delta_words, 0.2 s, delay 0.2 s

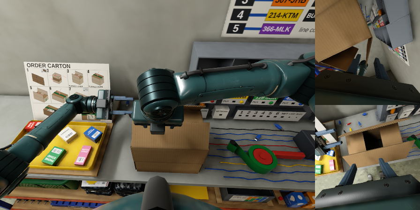R 3 351 283, 2 91 42, 100 0 -4, 65. L -104 416 425, 100 0 -4, 4 -62 79, 40. Base. Head 0 44. Camera 656, 0 70 72, 100 0 0

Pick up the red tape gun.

R right 87 up 17 away 10 tipnear 9 ccw 1 close 14 L left 23 up 41 away 2 tipnear 22 ccw 2 tipleft 7 B500500500
